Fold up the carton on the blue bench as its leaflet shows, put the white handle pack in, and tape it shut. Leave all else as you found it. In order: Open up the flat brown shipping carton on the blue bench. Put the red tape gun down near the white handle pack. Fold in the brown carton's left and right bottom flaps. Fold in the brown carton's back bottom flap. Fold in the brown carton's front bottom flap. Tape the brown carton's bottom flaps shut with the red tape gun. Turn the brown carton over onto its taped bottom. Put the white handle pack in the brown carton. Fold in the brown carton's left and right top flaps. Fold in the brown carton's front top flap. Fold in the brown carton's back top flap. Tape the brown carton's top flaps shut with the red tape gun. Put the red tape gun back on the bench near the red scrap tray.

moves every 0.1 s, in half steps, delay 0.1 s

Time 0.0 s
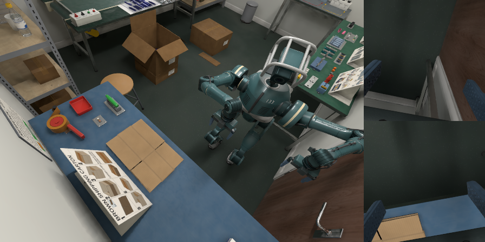C555 R574700379500600500574500433110e555677444 L673718330500600500574500432110e743666358

hold
R500496500 L500496500
R500484500e500484500 L500484500e500484500
R500470500e500468500 L500470500e500468500
R500456500e500458500 L500456500e500458500
R500448500e502452499 L500448500e499454502
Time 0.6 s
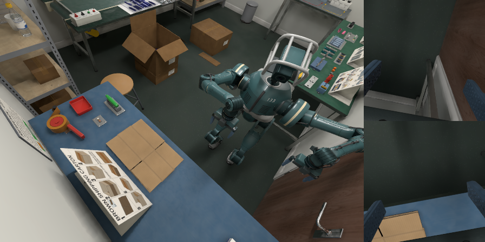C555 R574695379500600500574500433110e555674444 L673713330500600500574500432110e743663358

R500448500e502452499 L500448500e499454502
R500456500e500458500 L500456500e500458500
R500458500e500458500 L500458500e500458500
R500460500e500458500 L500460500e500458500
R500460500e500460500 L500460500e500458500
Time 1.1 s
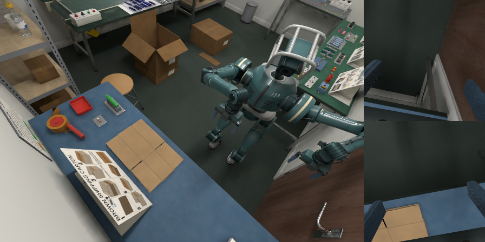C555 R574682379500600500574500433110e556662444 L673700330500600500574500432110e743651359

R500460500e500460500 L500460500e500458500
R500460500e500460500 L500460500e500460500
R500466500e498462501 L500466500e501462498
R500476500e495470503 L500476500e501468496
hold
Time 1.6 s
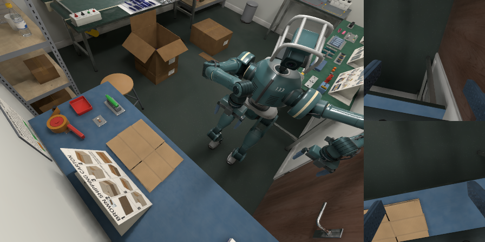C555 R574672379500600500574500433110e555651444 L673690330500600500574500432110e743640358

hold
hold
R500496500
hold
R499502498500506500500
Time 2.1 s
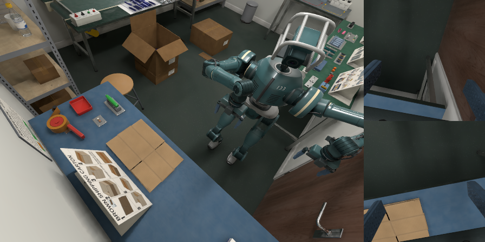C555 R574671379500600500574500433110e555649444 L673690330500600500574500432110e743638358

R488518492496526499500e492490514
R477536485492548500500e485480529
R471542484490558499500e487476530
R472542482490558497500e490490522
R472540482491558495500e488510513
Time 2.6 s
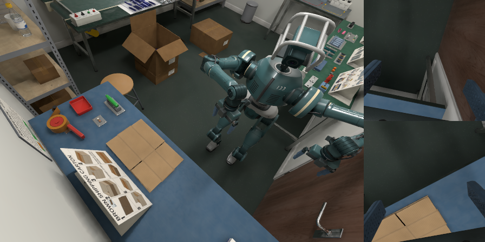C555 R569679376499600495546496411110e553646448 L673690330500600500574500432110e743638358

R472540482491558495500
R470542481490560497500
R471542484490560497500
R471542484491558495500
R472542482489558495500
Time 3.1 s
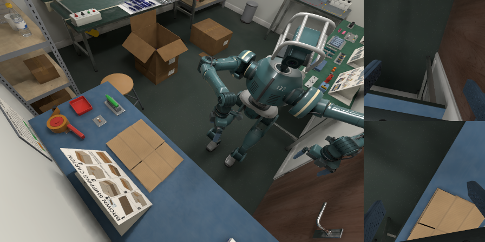C555 R562690371498599487493487401110e550650451 L673690330500600500574500432110e743638358

R470542481489558495500
R471542484489558495500e491528502
R471542484489558495500
R471542484489558495500
R469542483490558493500
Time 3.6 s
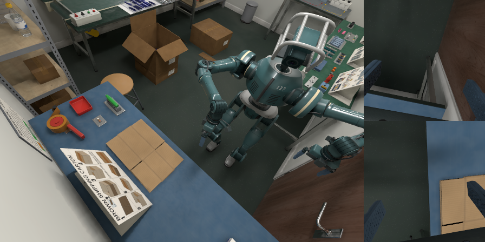C555 R554701366494598479442479421110e548657452 L673690330500600500574500432110e743638358

R469542483490558493500
R472540482488558492500
R472542482487558494500
R471542484487558494500
R471542484486556492500
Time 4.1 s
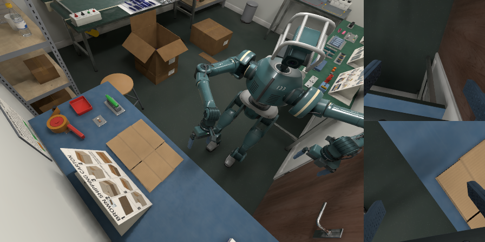C555 R546713361488596474409479465110e547662451 L673690330500600500574500432110e743638358

R469540483486556492500
R469542483486558492500
R471542484484558491500
R471542485484556491500
R469540485481556493500
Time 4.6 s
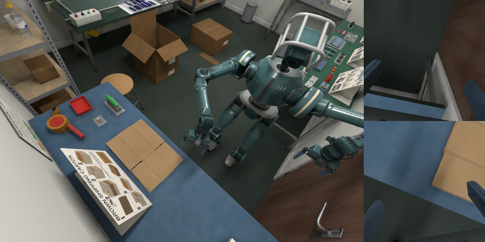C555 R538724357480593470403486519110e548669449 L673690330500600500574500432110e743638358

R471540484481556493500
R471540484482556491500
R473538486482550491500
R484524491489530495500
hold
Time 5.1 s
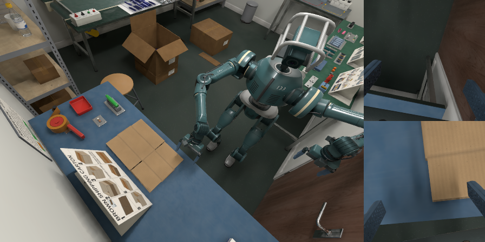C555 R531735353472590467423500563110e550676446 L673690330500600500574500432110e743638358

hold
hold
hold
B504497500
B511492499
B518486499
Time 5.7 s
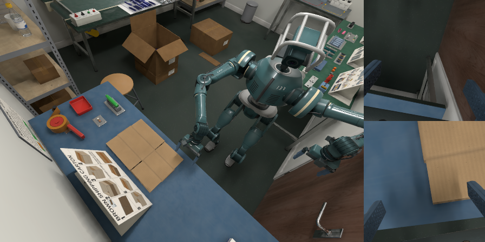C555 R530734352472590467424500565110e550676445 L672690330500600500574501432110e742638358

B525481499
B531476499
B537472498
B541468498
B544466498
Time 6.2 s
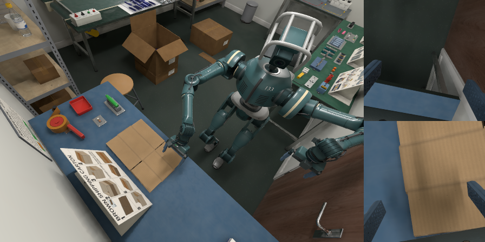C555 R509734350471590467424500565110e533676443 L652690327500600500573501432110e725638355

B546464498
B548463498
B549463498
B548464497
B545465497
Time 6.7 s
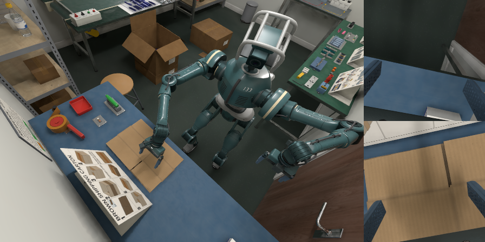C555 R476735346471590467424500566110e501676439 L619690321500600500573500431110e692638349

B541468498
B538471499
B533475498
B527479498
B521484499
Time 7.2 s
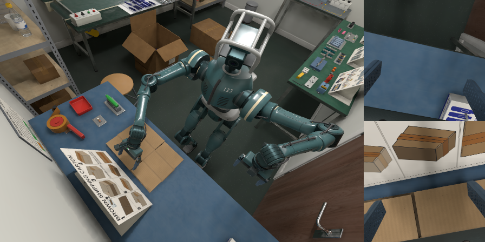C555 R450735343471590467425500566110e474676435 L592690317500600500572500431110e665638344

B514489500
B507495500
hold
hold
hold
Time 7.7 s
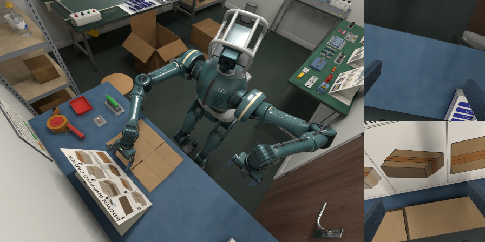C555 R444735342471590467425500566110e466676434 L586690316500600500572500431110e656638343

hold
R501524496
R503548490
R504560487
R503554488500498500500
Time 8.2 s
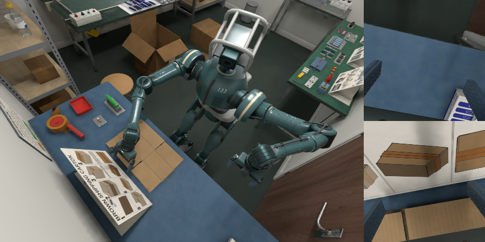C555 R444741341471590467425500566110e468679433 L586690316500600500572500431110e656638343

R502544494
R501532498
R501526498
R502524501
R502514501
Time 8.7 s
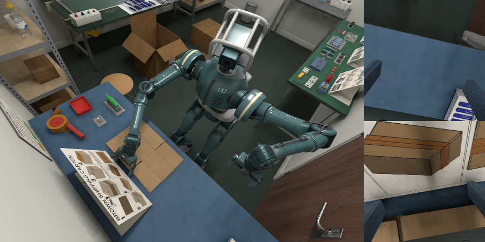C555 R445751339472590467424500566110e471685430 L586690316500600500572500431110e656638343

hold
hold
R505500505
R511500513
R522500525
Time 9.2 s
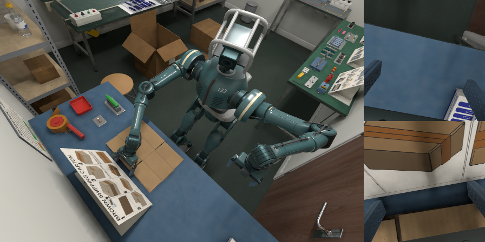C555 R445752340472590467425500566110e471686430 L586690316500600500572500431110e656638343

R532500534
R537500539
R539500540500500500500
R539502540
R539502540
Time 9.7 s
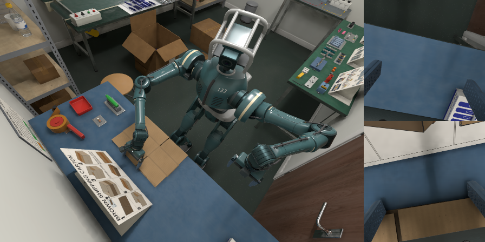C555 R454752350471590467425500566110e464684440 L586690316500600500572500431110e656638343

R539502540
R535502537
R523502523
R506498508500502500500
R493482494
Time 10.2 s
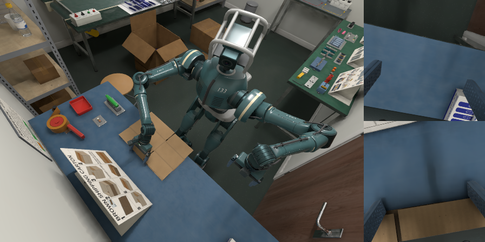C555 R462752358471590467425500566110e460684447 L586690316500600500572500431110e656638343

R489462487
R491446489
R495438495e494462498
R498434499
R500440500
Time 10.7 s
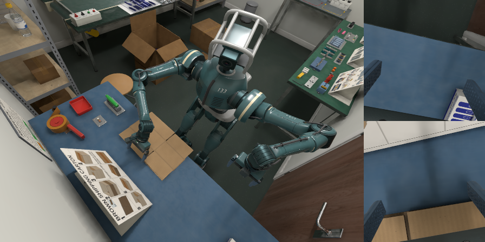C555 R460740356470590467425500566110e460679446 L586690316500600500572500431110e656638343

R500464500
hold
R500500500
hold
R500498500e500498500 Le501496498
R500490500e500490500 L500490500e501486498
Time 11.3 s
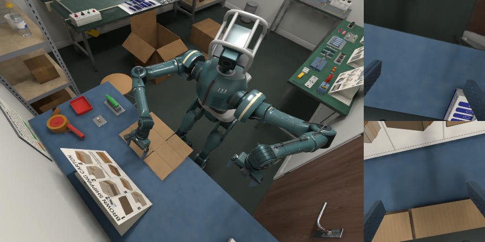C555 R460734356471590467425500566110e459674447 L586690316500600500572500431110e656639343

R500476500e500474500 L500474500e500472500
R500460500e500462500 L500460500e499462502
R500448500e500454500 L500450500e499456502
R500450500e500454500 L500450500e499454502
R500456500e500458500 L500454500e500456500
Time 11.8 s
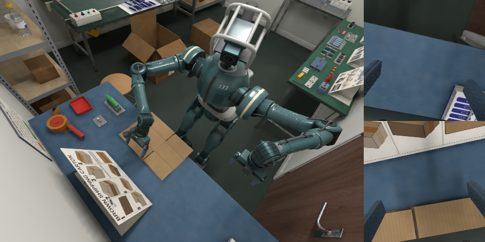C555 R460726356471590467425500566110e459667447 L586682316500600500572500431110e656631343

R500466500e500462500 L500464500e501460498
R500478500e501470498 L500478500e501470498
hold
hold
hold
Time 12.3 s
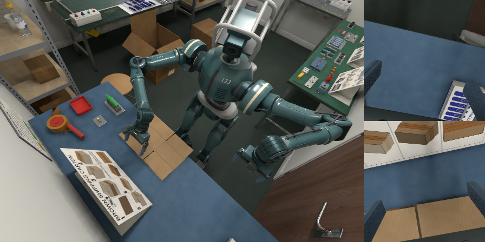C555 R460718356471590467425500566110e459658447 L586674316500600500572500431110e656622343

hold
hold
Re500492500 L500500500
Re501474496 Le500496500
Re502460492 Le499498502
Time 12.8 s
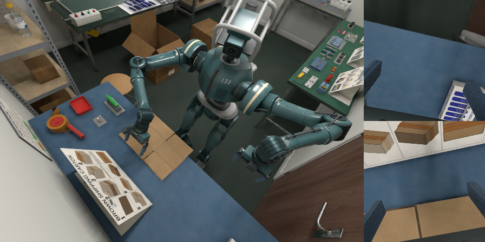C555 R460718356471590467425500566110e459658447 L586674316500600500572500431110e656622343

Re505454491
R502498499501498498460e507456491
R537512488495488488460e505482491
R578528474490476476460
R604532469486470469460
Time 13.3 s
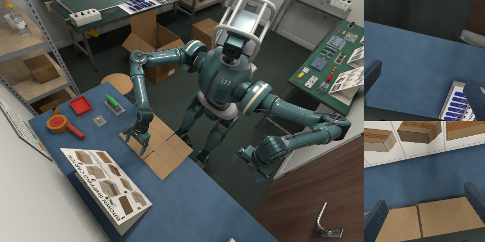C555 R463719355475590465423503564097e460649445 L586674316500600500572500431110e656622343

R613528470483470466460
R615518470479472465464
R618510473477472464500
R617500475475474464500
R616490479472478461500e506548500
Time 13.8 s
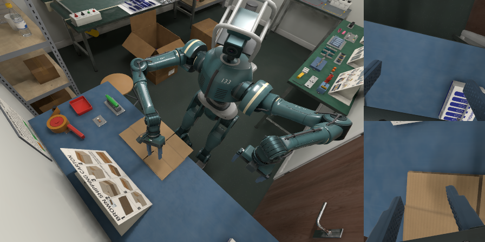C555 R493725347514585449415537538052e460660444 L586674316500600500572500431110e656622343

R616480481470480460500
R615468483466482459500
R611456484463488456500
R602444485461494454500
R587434487460500451500
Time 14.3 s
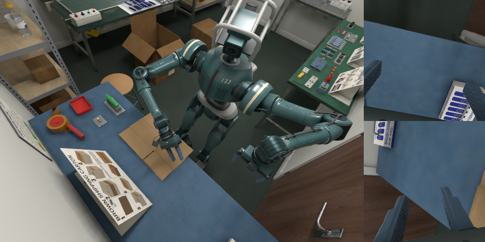C555 R523718342550555433432573508043e463675445 L586674316500600500572500431110e656622343

R570428489460508451500
R543436489468512460500e515536504
R523448492476514468500e495470482
R510458494480516474500e491460479
R503458497481518472500e502496492
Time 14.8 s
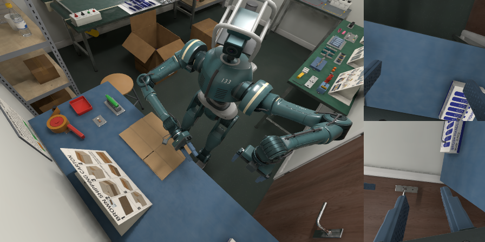C555 R539702339558510419464592485043e466684446 L586674316500600500572500431110e656622343

R490456497479528465500e512530503
R476456497480538461500
R458470501486546461500
R446488506492552462500
R438508514501554467500
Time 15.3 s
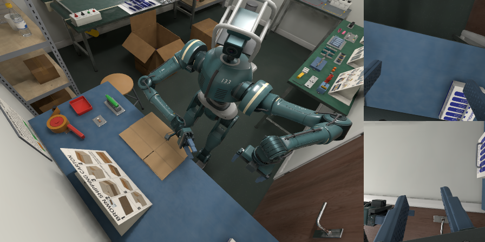C555 R534691338530481407489596476043e469690446 L586674316500600500572500431110e656622343

R434526521509554469500
R435546530518554472500
R440562537526554476500
R447576547531550478500
R455584556537546479500
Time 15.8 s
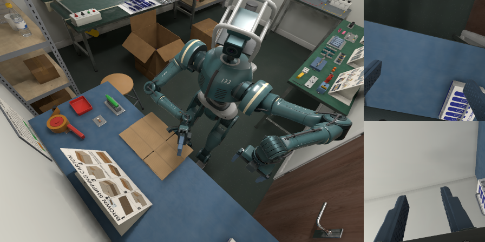C555 R518700345477491403506599489043e477704451 L586674316500600500572500431110e656622343

R467588565543542481500
R479590573546538484500e529530515
R488590580550534485500
R496576574545526488500
R500544544527514493500
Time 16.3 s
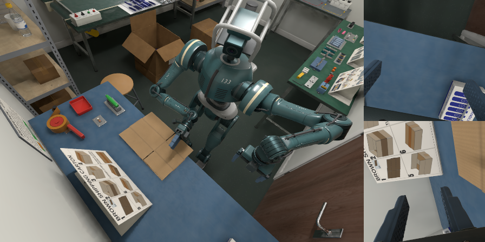C555 R510724363446533423524594524043e485713456 L586674316500600500572500431110e656622343

R500514515
hold
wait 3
R501498498
hold
hold
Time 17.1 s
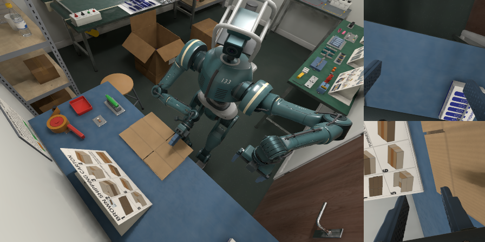C555 R510729369443544431528590533043e487715458 L586674316500600500572500431110e656622343

hold
B499499500
B496495500
R500500500 B493490500
B491484501
B488480501
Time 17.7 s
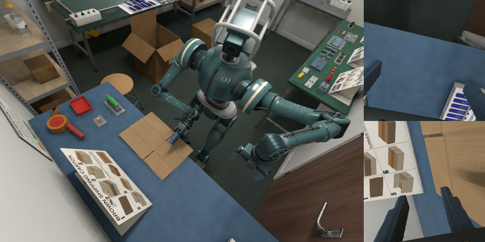C555 R509729372442544431528590533043e486715460 L585674320500600500572501431110e656622345

B485476501
B483473501
B481469501
B480466501
B478464501
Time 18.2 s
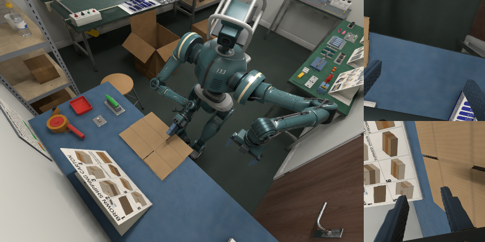C555 R505729387443544430528590533043e483715475 L581674336500600500572501431110e652622361

B477463501
B477463501
B477463501
B477463501
B478464501
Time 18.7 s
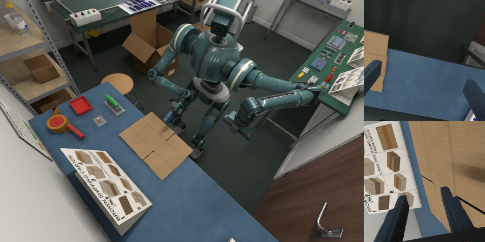C555 R499729410443544430528590533043e477715497 L576674358500600500573500431110e647622383

B479466501
B481469501
B483472501
B485475501
B487479500
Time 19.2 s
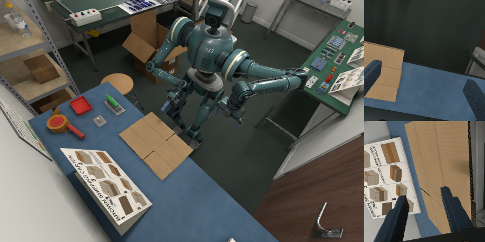C555 R495729429443543430528590533043e471715516 L571674378500600500573500431110e642622404

B490484500
R501500498 B493489500
B496493501
hold
hold
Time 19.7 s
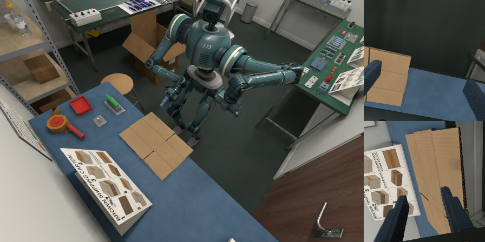C555 R493729437443543430528590533043e469715525 L569674386500600500573500432110e640622413

hold
hold
L502502501
L507506498
L512510495498500499500
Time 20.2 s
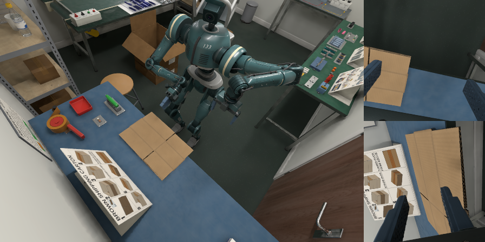C555 R493729436443543430528590533043e469715525 L570674385500600500573500432110e640622413

L514516494e513508506
L519520493498500499500e515510506
L521526491496500499500e517520505
L523532492e520528504
L524540488496502501500e523530507
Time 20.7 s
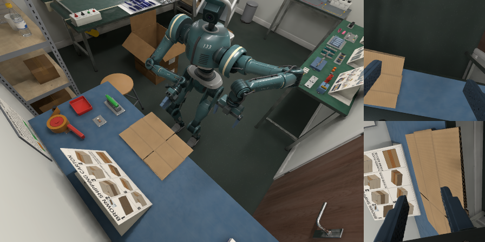C555 R493729436444544430528590533043e469715525 L575680383500600498573498432110e643626414

L524546482492502500500
L522554475487504496500
L519562468485506496500
L516566467482510497500e511548497
L509568469480512496500e513550498
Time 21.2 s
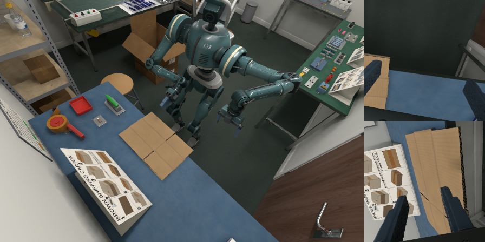C555 R493729436444544430528590533043e469715525 L580694377502599488570490429110e648635414

L499570475480516496500e506552493
L487570480480522498500e502554492
L475568485478526498500e497556489
L464566488476530497500
L454562487473534499500
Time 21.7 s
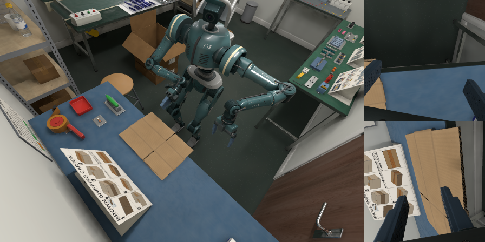C555 R493729436443544430528590533043e469715525 L577713371499595469555474421110e649650412

L444556484469538500500e482550484
L434550490466542501500e478540483
L424540497464546502500e475540485
L421532507465548500500e473538484
L424526512465548500500e475532487
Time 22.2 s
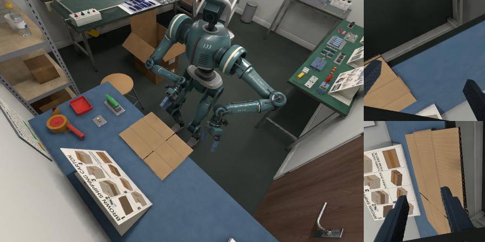C555 R493729436443544430528590533043e469715525 L560726370482582446523450417110e644663408

L425518514464548502500e478528490
L427516523466548503500e480522490
L428512534468548503500e481524493
L429508544470548504500e481522493
L433508554472546504500e479520492
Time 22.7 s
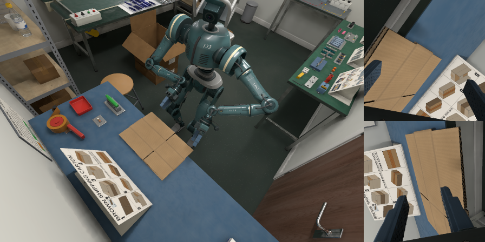C555 R493729436443544430528590533043e469715525 L540731376454563437490426434110e637671405

L437506559474546505500e477514492
L444506565476544504500e481516495
L450504567479542502500e483516495
L456504567480540503500e485514496
L464502562482536503500e485510496
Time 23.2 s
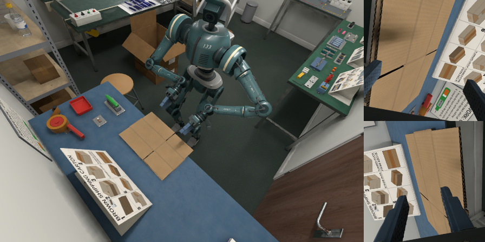C555 R493729436443543430528590533043e469715525 L525732393428548449471413460110e632676403

L471502558484530504500e487510496
L476502554487526502500e488508497
L483504545489524501500e488504497
L488502534491518502500
L491500524495512503500
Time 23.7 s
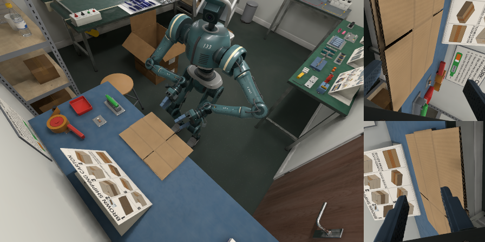C555 R493729436443543430528590533043e469715525 L519733407416540463465408481110e628678402

L496500515498508501500
L498500506
hold
hold
R499528502492500506500 L508528502495500511460
R499556502484500512500 L515556506489498524460
